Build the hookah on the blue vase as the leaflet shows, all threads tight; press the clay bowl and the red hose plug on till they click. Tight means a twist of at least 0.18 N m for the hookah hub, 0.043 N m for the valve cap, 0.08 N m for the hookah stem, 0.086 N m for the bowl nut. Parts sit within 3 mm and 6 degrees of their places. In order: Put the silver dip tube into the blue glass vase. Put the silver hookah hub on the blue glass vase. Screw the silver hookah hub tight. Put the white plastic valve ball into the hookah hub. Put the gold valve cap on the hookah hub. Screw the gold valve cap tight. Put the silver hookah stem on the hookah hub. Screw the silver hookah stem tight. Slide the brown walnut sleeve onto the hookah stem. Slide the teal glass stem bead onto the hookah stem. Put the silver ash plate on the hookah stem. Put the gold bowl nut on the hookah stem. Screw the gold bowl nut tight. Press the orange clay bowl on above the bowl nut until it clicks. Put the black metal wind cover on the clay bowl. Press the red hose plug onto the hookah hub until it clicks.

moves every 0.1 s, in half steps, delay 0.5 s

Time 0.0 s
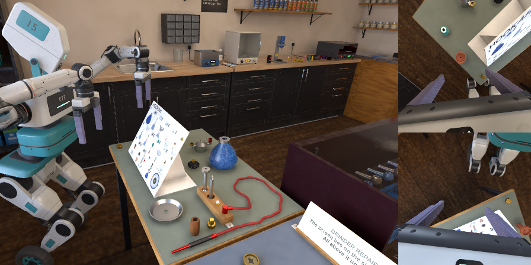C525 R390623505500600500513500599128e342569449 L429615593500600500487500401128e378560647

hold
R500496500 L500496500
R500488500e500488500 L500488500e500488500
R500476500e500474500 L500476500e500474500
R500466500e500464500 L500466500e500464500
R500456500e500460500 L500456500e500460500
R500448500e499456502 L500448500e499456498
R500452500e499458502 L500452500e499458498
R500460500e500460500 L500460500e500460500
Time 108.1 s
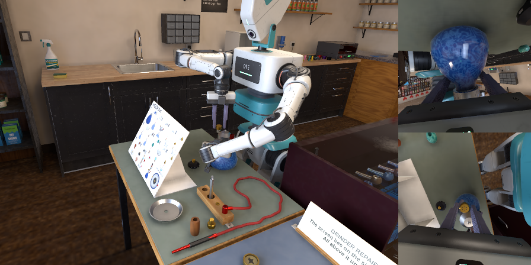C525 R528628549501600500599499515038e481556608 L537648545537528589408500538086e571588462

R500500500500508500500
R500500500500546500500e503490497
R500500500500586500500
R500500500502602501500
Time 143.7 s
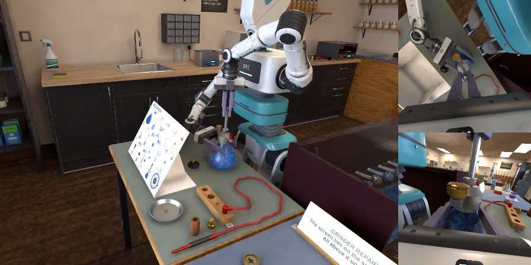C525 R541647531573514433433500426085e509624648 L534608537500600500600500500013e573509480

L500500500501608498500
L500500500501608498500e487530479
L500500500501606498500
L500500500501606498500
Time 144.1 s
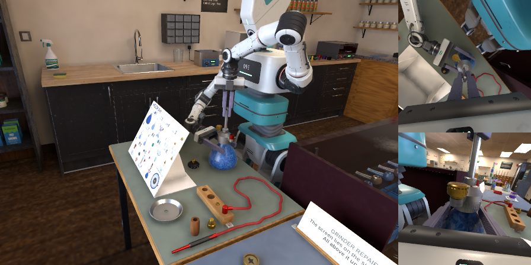C525 R541647531573514433433500426085e509625648 L534608537500600500599500485013e572510479

L501500498501608498500
L501500498501608498500e489528488
L501500498501606498500
L501500498501606498500
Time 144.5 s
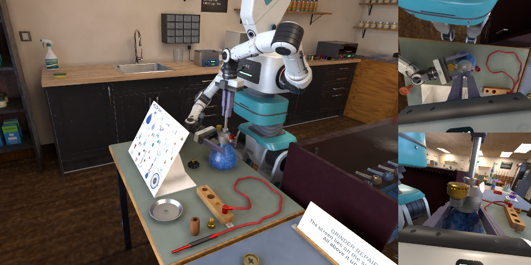C525 R541647531573514433433500426085e509625648 L534608537500600500557500418013e569518474

L501500498501608498500
L501500498499608498500e489524495
L501500498499606498500
L501500498499606498500
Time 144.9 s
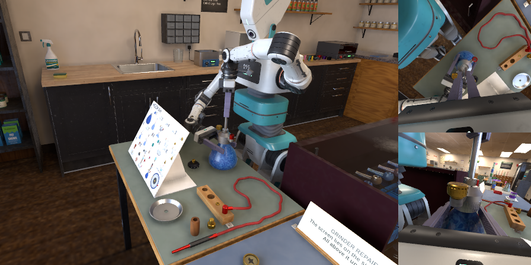C525 R541647531573514433433500426085e509624648 L534608537500600500480500402013e566524471

L499500498499608498500e489522496
L499500498499608498500
L499500498498606499500
L499500498498606499500e492518498
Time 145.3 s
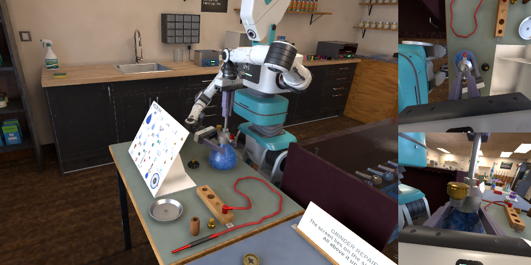C525 R541647531573514433433500426085e509625648 L534608537500600500415500448013e564531469

L499500498498608499500
L499500498498608499500
L499500498498606499500e491518501
L499500498498606499500
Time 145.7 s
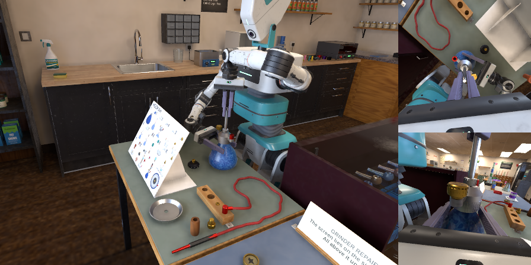C525 R541647531573514433433500426085e509624648 L534608537500600500404500526013e562537467

L499500498498608499500
L498500499500608500500e494518500
L498500499500608500500
L498500499500608500500
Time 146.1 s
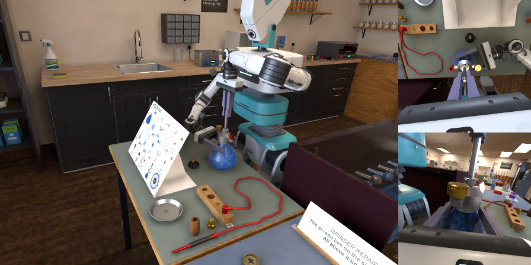C525 R541647531573514433433500426085e509624648 L534608537500600500453500588013e561542466

L498500499500600500500e496514501
L498500499500562500500
hold
hold
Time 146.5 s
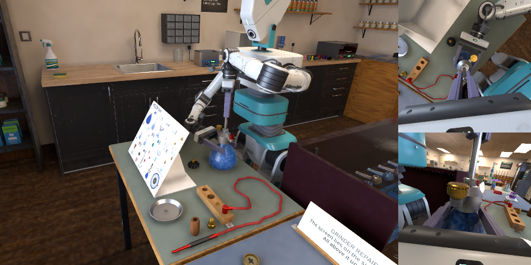C525 R541647531573514433433500426085e509624648 L534608537500600500532500595013e560547466

hold
L498500499500500500510
hold
hold
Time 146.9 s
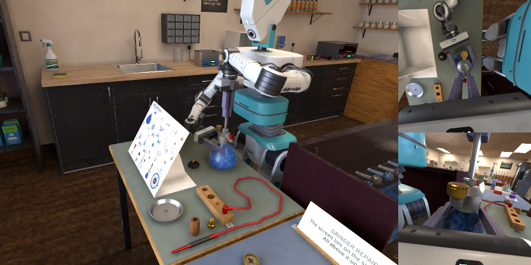C525 R541647531573514433433500426085e509624648 L534608537500600500584500554013e559550466

hold
hold
hold
L502500501500476500500
L500500500500434500500
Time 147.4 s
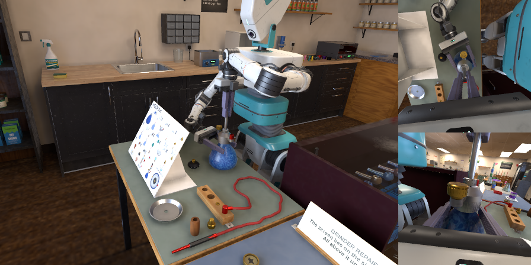C525 R541647531573514433433500426085e509624648 L534608537500600500585500552013e559550466

L500500500500406500500
L500500500500396500500e506476502
L500500500498396499500
L500500500500396500500
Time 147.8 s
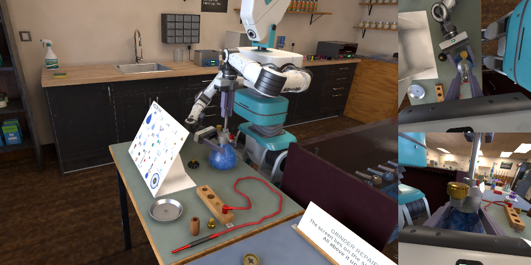C525 R541647531573514433433500426085e509624648 L534608536500600500585500553023e559550466

L500500500500396500500
L501500498500396500500e508476502
L500500500500396500500
L500500500500396500500
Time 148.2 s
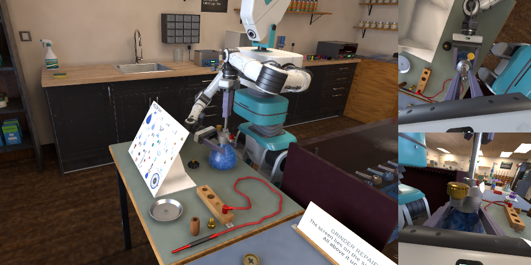C525 R541647531573514433433500426085e509624648 L534608537500600500538500592023e559546466

L500500500500398500500e508476502
L500500500500398500500
L500500500500396500500
L500500500500396500500
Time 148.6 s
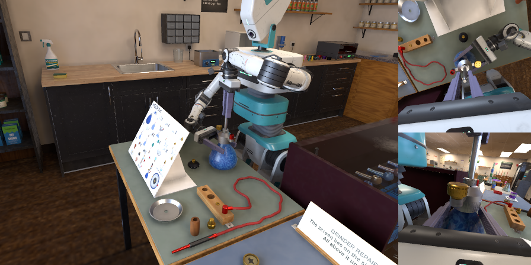C525 R541647531573514433433500426085e509624648 L534608536500600499461501592023e560542467

L500500500499420502500e509476505
L498500499499462502500
hold
hold
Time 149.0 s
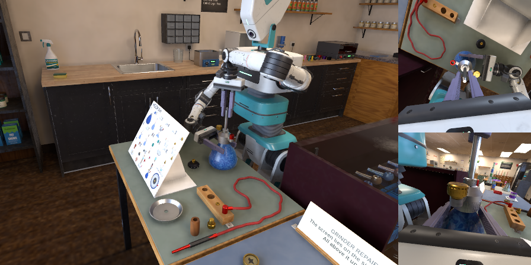C525 R541647531573514433433500426085e509624648 L534608536501600499407501537023e562537467

L500500500500500500477
hold
hold
hold
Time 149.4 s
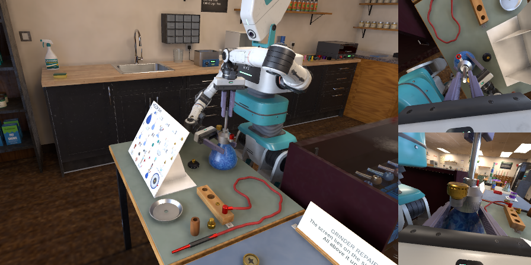C525 R541647531573514433433500426085e509624648 L534608536500600499402500482023e563533468

hold
hold
L500500500501522498500
L500500500501562498500
L500500500500590500500
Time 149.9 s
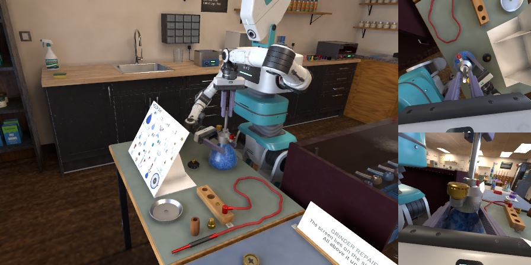C525 R541647531573514433433500426085e509624648 L534608536500600499402500481015e563533468

L500500500501596498500
L500500500501598498500e495518496
L500500500501598498500
L500500500501598498500
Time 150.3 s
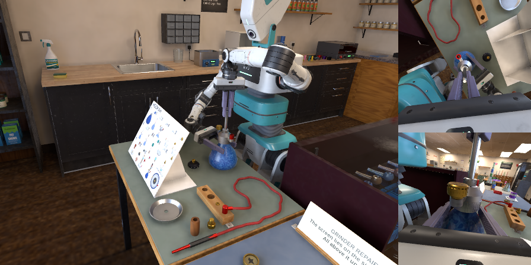C525 R541647531573514433433500426085e509624648 L534608536501600499401500488013e563533468

L500500500501598498500
L500500500501598498500e494518498
L501500498499598498500
L501500498499598498500
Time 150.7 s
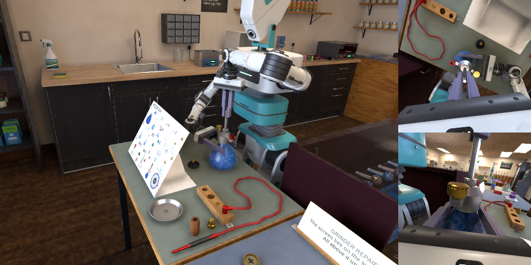C525 R541647531573514433433500426085e509625648 L534608536500600499417500556013e562538467

L501500498499598498500e494516500
L501500498498594499500
L501500498500588500500
L501502498500576500500
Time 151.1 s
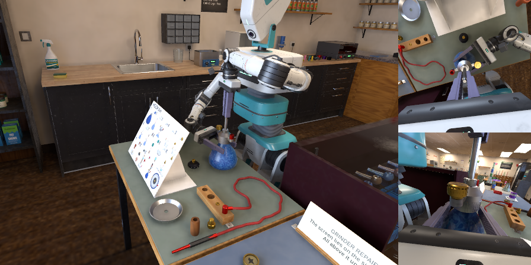C525 R541647531573514433433500426085e509624648 L534608537499600500477500597013e560543466

L499502498500562500500
L501502498498542499500
L498500499500520500500
L498500499500506500500
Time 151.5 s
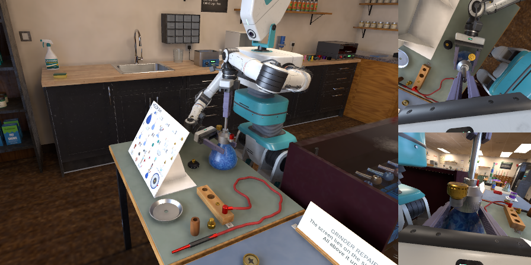C525 R541647531573514433433500426085e509624648 L534608537500600500547500589013e559547466

hold
hold
L498500499500500500510
hold
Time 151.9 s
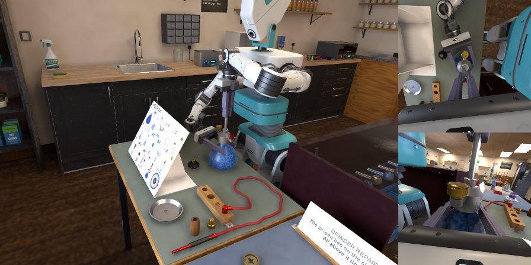C525 R541647531573514433433500426085e509624648 L534608537500600500581500559013e558550466

hold
hold
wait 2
L500492500
L500478500e504480501
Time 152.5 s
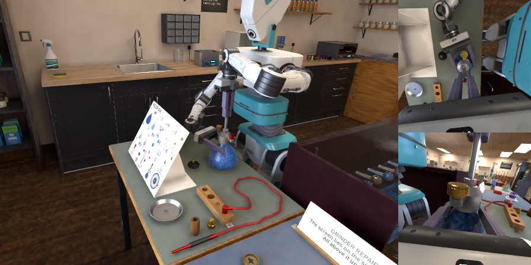C525 R541647531573514433433500426085e509624648 L534608537500600500582500557016e558550466

L499458498500498500500
L499440491500492500500
L492434472499474502527
L485444447501448504500
L478464428503430505500
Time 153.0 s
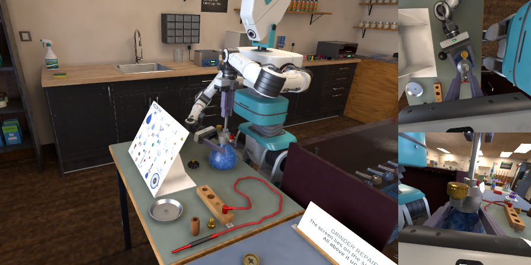C525 R541647531573514433433500426085e509624648 L534607537500600500582500557023e558550466

L477490418503420505500e565498464
L475510417502418507500e565506465
L475524417504418507500e562518469
L477532418505418506500e559524472
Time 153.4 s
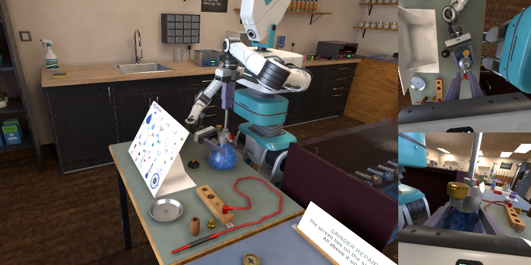C525 R541647531573514433433500426085e509625648 L533595534499600500577501564023e561543466

L476538420506418506500e555524477
L476542420506418506500
L476544420508418507500
L476546420508418507500
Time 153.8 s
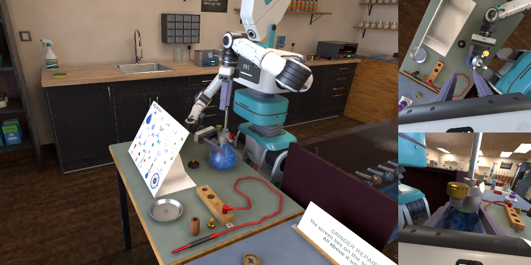C525 R541647531573514433433500426085e509624648 L528592517495600500528501596050e575543458

L476546420509418505500
L476548420511418505500
L476548420512418508500
L476548420512418508500e524516497
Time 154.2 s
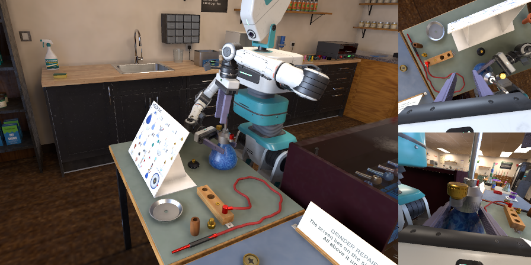C525 R541647531573514433433500426085e509624648 L523600499490599501466496594050e587548452

L476546420515418507500e520512498
L476546420515418507500
L476548420515420507500
L476548420517420507500
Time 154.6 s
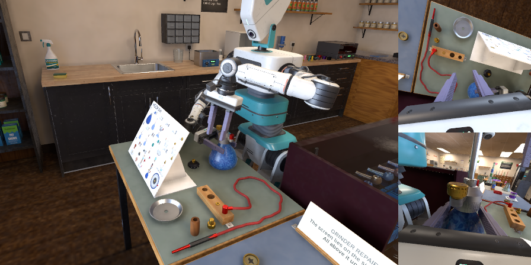C525 R541647531573514433433500426085e509624648 L518610481486599501417487555050e596555450

L476548420519420506500
L476548420519420506500
L474546421519420506500
L476546422521420506500
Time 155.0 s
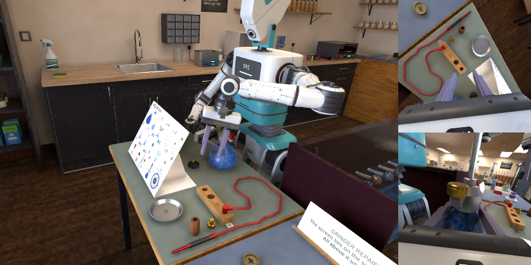C525 R541647531573514433433500426085e509624648 L513621463480598501402480494050e600558449

L476548422521422506500
L477550430519430506500e469516505
L480548442517440505500
L486540458511458504500
